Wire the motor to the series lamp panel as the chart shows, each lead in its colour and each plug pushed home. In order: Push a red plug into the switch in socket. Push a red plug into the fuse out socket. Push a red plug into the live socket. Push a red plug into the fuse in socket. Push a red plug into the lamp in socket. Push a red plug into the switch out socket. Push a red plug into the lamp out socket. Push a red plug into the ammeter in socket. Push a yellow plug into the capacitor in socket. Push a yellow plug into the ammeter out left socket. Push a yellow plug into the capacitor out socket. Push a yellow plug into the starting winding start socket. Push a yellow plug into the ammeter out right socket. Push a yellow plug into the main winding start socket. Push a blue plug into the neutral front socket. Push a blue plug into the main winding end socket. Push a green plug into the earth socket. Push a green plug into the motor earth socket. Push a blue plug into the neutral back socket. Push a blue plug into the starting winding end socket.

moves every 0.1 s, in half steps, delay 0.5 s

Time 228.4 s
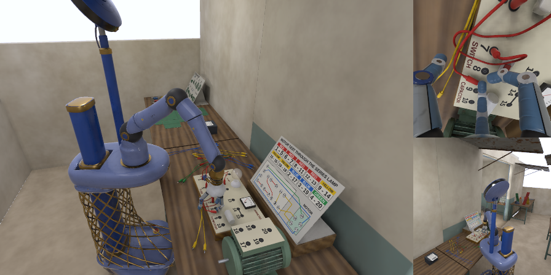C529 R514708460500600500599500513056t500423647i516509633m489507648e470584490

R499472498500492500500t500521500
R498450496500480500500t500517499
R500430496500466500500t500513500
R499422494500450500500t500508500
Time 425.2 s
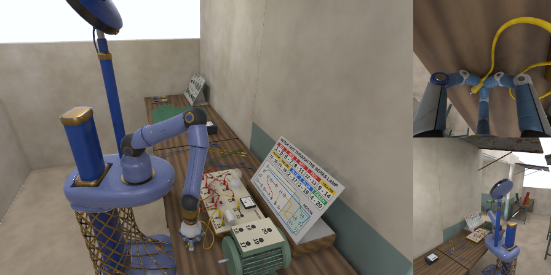C529 R487728421500600500588500453006t500487630i508507629m494508629e490595462

R498440501
R500456500t500511494i491491492m508491491
R500478500t500512493i490491491m509490490
R500492500t500511494i491492492m508491492
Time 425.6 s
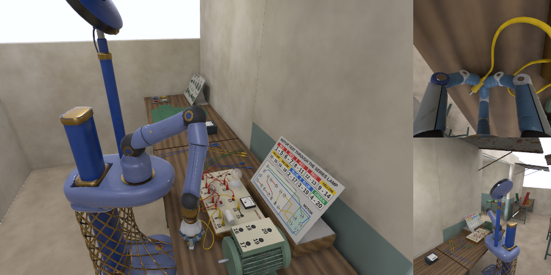C529 R487724421500600500588500453006t500487631i507507630m494508630e489591464

Rt500508496i494493495m505493495
hold
R500498500i494494495
R506490499t500508495i495494495m504493495
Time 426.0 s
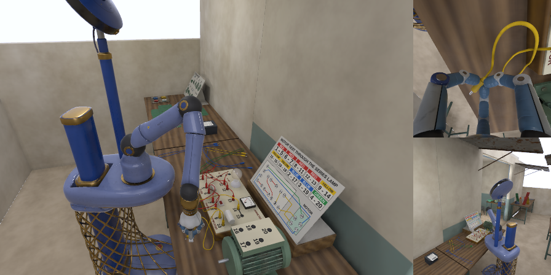C529 R487713421500600500588500453007t500487631i507507630m494508630e485584469

R515476499e501496522
R531454499
R545434499500502500500
R555418498
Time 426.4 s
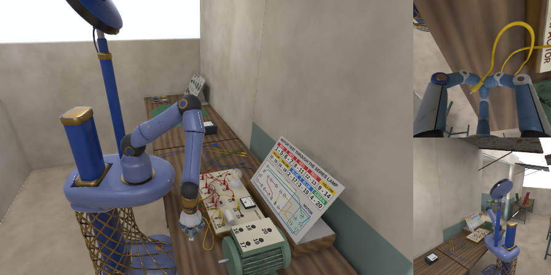C529 R487713421500600500588500453007t500486632i508507630m494508631e485584469

R562406497500504500500t500509494i493493494m505492493
R568400496t500510493i492492493m507492492e482484539
R568400496e487490532
R566402496500502500500m508491492
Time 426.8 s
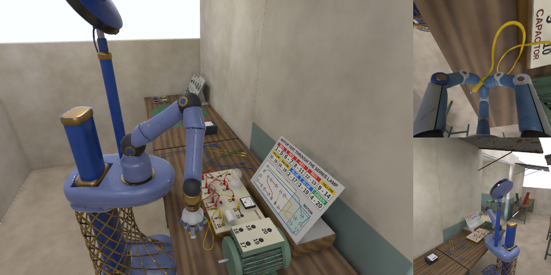C529 R492705421500600500588500453007t500486632i508507630m494508631e483581476

R566402496500504500500t500511493i491492492
R566402496
R568402496502502499500
R566410492505502493500e502500483
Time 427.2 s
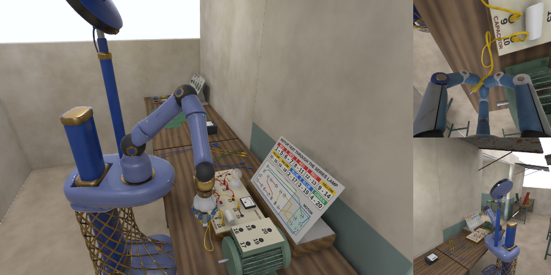C529 R503688421500600500587500451007t500487632i507507630m494508630e480578482

R566422488509502484500e500498470
R567444485517502468500e492490455
R564464480525502453500e484486440
R561480474532502440500e480486429
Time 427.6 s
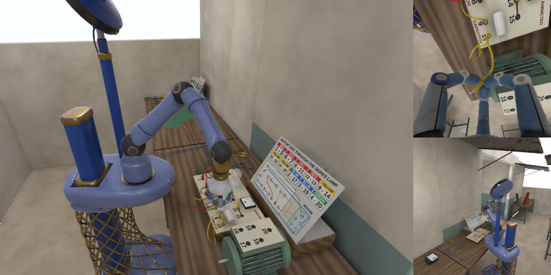C529 R519664420500600500586500449007t500487632i507508630m494508630e477576485

R560492472535502434500e483494421
R557500472535502434500e489504420
R553508472532502437500e499518421
R542520477526502447500
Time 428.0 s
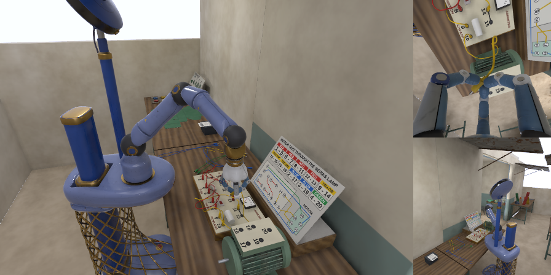C529 R534650418516598509585491447007t500487632i507508630m494508630e476574476

R529536482518502461500
R517554489510502476500
R506566494505502488500
R502566499t500509495i494493495m506493494
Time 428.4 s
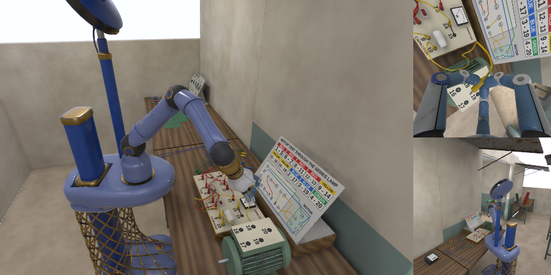C529 R547648413556577530575469441007t500487632i507508630m494508630e475576460

R500556500t500508496i495493496m504493495
R499538498t500507496i496494496m504494496
R500524500
R500512500
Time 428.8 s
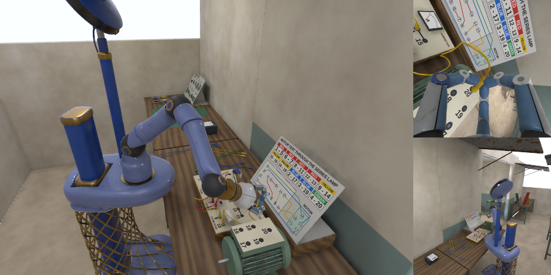C529 R553656411572559538566460437007t500487632i507508630m494508630e478583451

hold
Rm503494495
hold
hold
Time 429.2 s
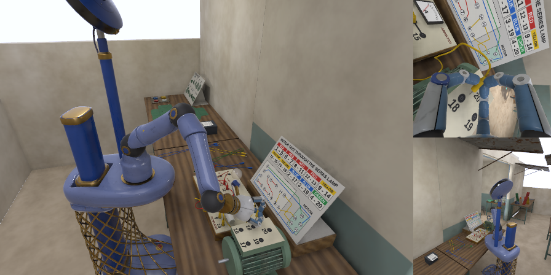C529 R554666410573557538565459436007t500486632i507508630m494508631e480586449

hold
hold
R489510492e505508497
R480518488
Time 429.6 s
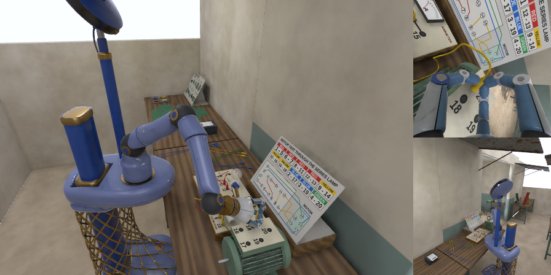C529 R554668410573557538565459436007t500486632i507508630m494508631e480587448

R488516490
R500510496
R507510496
R507510496
R504506498
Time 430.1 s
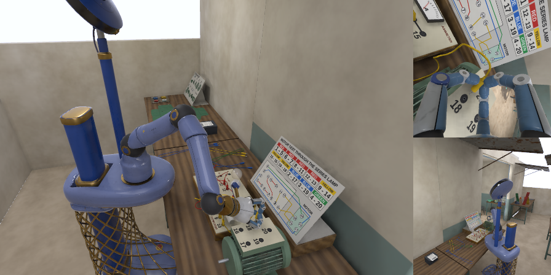C529 R552669409573558538565459436007t500486632i507508630m493508630e481588448

R502504499
Rt500509494i494492494m506493494
Rt500510493i493491493m507492493
R499502498t500512493i491490492m509491492
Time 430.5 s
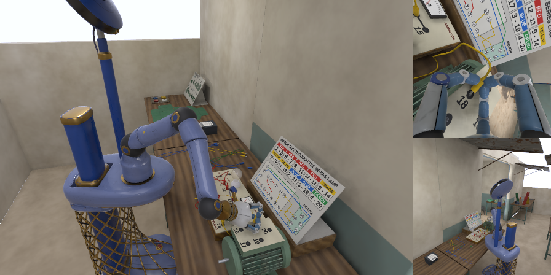C529 R552671408573557538565459436007t500486632i507508630m493508630e482590447

hold
Rt500511493
hold
Ri492491492m507492492
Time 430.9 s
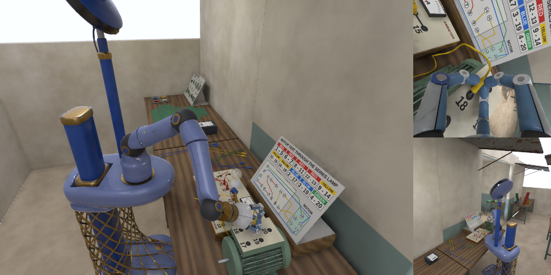C529 R553672408573557538565459436007t500487632i507508630m494508630e482590446

R496502497
R491500496t500510494i493491493m507492493
R486498494502498504500
R482496492505496509500
R482496487508492519500m506492493
R485496485508488528500
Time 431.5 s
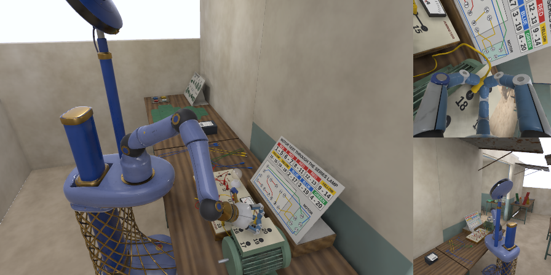C529 R552672408573557538565459436007t500487632i507508630m494508631e482590446

R490498485502490538500t500509494i491493493m504492494
R492500486496492543500
R497500490488492545500i491494493m501491495
R500502491483492545500
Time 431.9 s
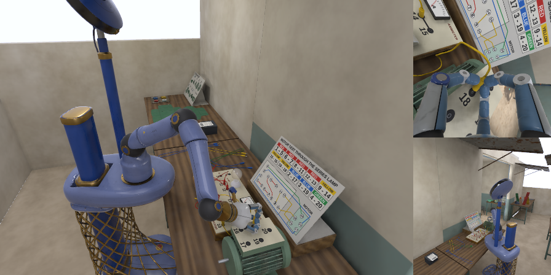C529 R550671408567561542570465437007t500487632i509507631m496509631e482591445

R502502495478496544500e528530523
R503502496474498541500t500510493i490494493m501490496
R501502497468498538500t500511493i489494493
R500502496463498533500m501489496
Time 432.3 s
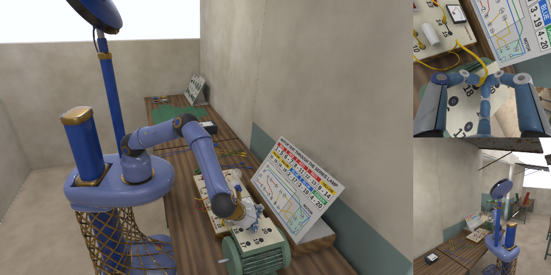C529 R548671406548575545580484442007t500486632i510506630m497509630e483594445

R500502496461500530500t500511492i489494492
R502502495461500525500
R499502494470500516500
R496504493480500509500
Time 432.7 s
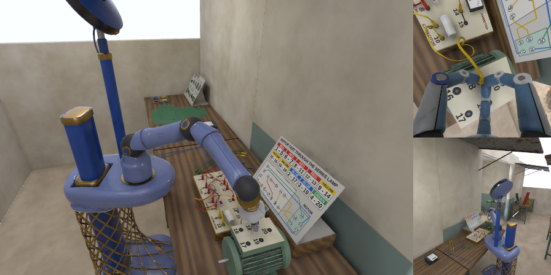C529 R548671404521592532584499446007t500486632i509506630m497509629e488599449

R497504495489500506500
Rm502488494
R499502498
hold
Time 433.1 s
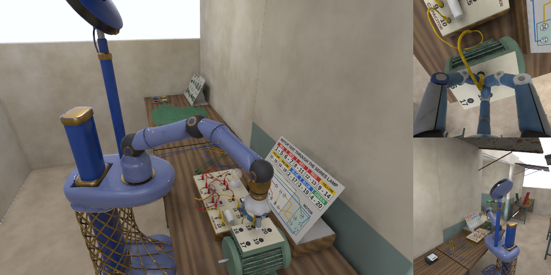C529 R548671403502600505585501447008t500486632i509507630m496509630e493602461

Rt500512492i489492491m504488493
Rm505488493
Rt500509494i492493493m506494495
Rt500503498i497498498m502497498
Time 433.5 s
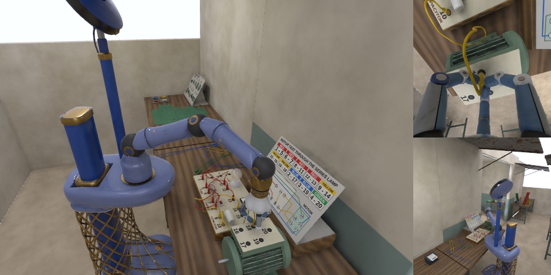C529 R548672402500600501585500447007t500486632i508508630m495509630e494602462

R498498501t500499500i501500500m499500500
R499494503t500498500i501501500m498500500
R499488503t500498500i502501500m498501500
R499484503t500498500i502501500m498501500
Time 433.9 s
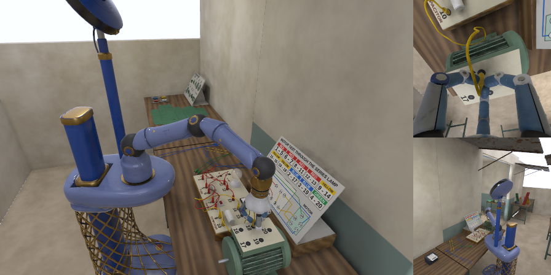C529 R548672402500600501585500447008t500486632i508508630m494509630e494602462

R499484503t500497500i503501500m497502500
Rt500498500i504500501m494501501
R500496500i504500501m494500501
Rm495499502
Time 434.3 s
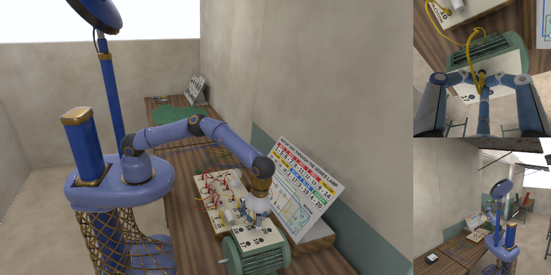C529 R547670402500600500585500447011t500484632i509509631m493509630e494601463

Ri502500501
Rm498499501
Rt500500501i501500501
Rt500503501i499499501m502498501
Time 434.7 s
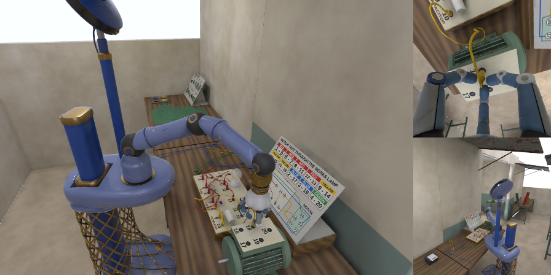C529 R547668403500600500585500447018t500482632i513509631m488510631e493601463

Rt500505500i496497500m504498500
R499498503t500505500i496497500m504498500
Rt500505500i496497500m505497500
Rt500504500i496497500m504497500
Rt500504500i496498500m504497500
Rt500505500i495498500m505497500
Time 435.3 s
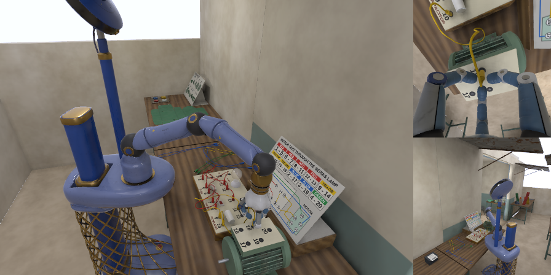C529 R547668403500600500585500447018t500483633i515509633m486508633e493601463

R501500497t500500499i499500500m505498500
R500504496t500501499i498499499m502499499
R500510496t500507495i491495493m508496493
R499514498t500511493i486492488m513493488
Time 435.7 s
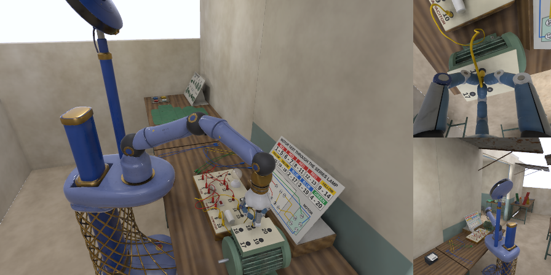C529 R547668403500600500585500447005t500489633i510505633m491505633e493600463

R500516500t500514490i481489483m518490483
R500520500t500514490e505510509
R500522500
R501520502i481489484
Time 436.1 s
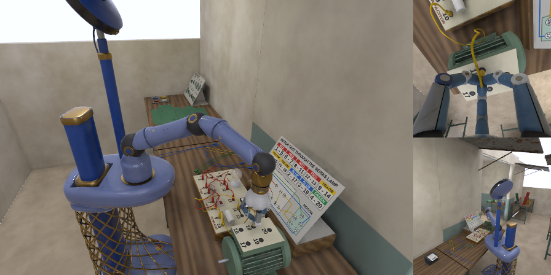C529 R547668402500600500585500447002t500490633i509505633m493504633e494601462

R502522499
hold
hold
R502510499t500512492i484490486m515491486
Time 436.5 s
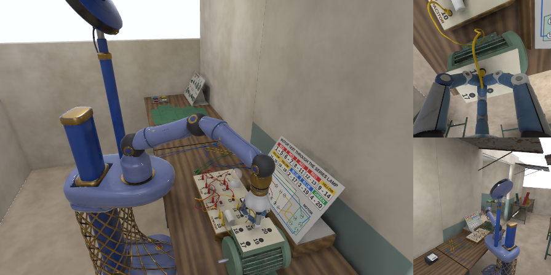C529 R547670402500600500585500447002t500491632i509506633m493504633e494602463

R502500499t500502496i494496493m505497493
R502498499t500491500i506503499m492504499
R500496500t500487501i510506500m488507500
R500492500t500487502i512507502m486508502
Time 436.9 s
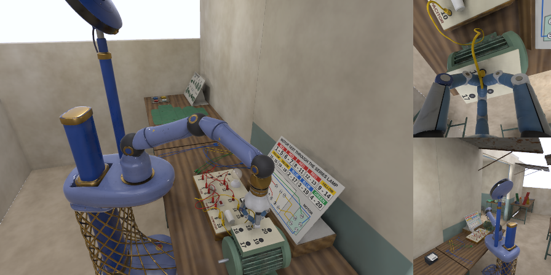C529 R547670402500600500585500447002t500491632i509506633m493504633e494602463

R500492500t500494500i507504501m492505501
R500484500t500499500m497502501
R500470500
R500452500
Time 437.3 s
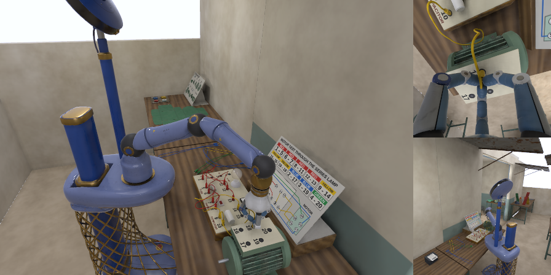C529 R547670402500600501585501447014t500484632i513507631m488507631e494602463

R500438500
R500430500
R500434500
R500448500
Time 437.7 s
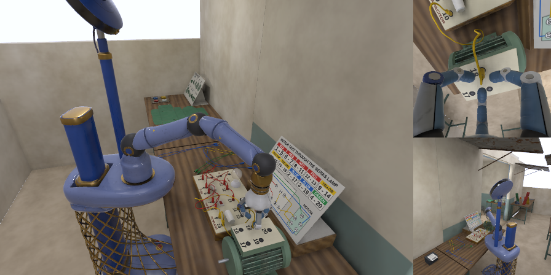C529 R547666402500600500585500447029t500478633i519511632m480511633e493600462

R500462500
R500480500500500500500
hold
hold
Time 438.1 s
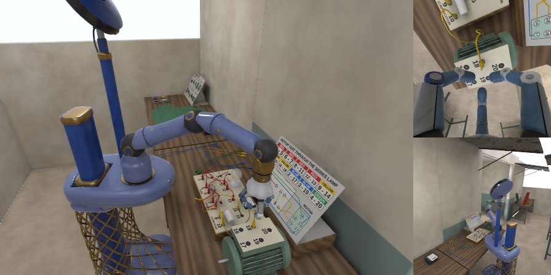C529 R547652402500600500585500447029t500478633i519511632m480511633e491596460

hold
B501506500
B502517500
B503529500
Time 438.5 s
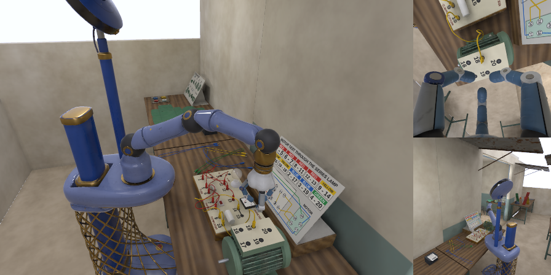C529 R547647402500600500585500447029t500478633i519511632m480511633e490595458

B504539500
R499498503 B504546499
B505552499
B505554500
B505554500
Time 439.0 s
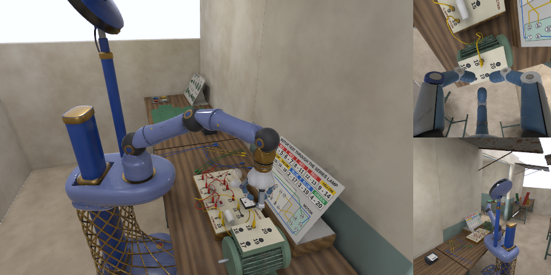C529 R548647409500600500585500447029t500478633i519511632m480511633e491595465

B505548500
B504541500
B503532500
B502521500
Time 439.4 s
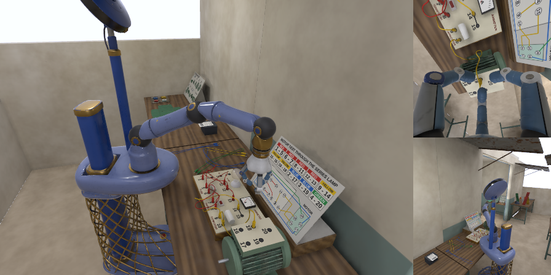C529 R551647430500600500584500446029t500478633i519511632m480511633e493595486

hold
hold
hold
hold
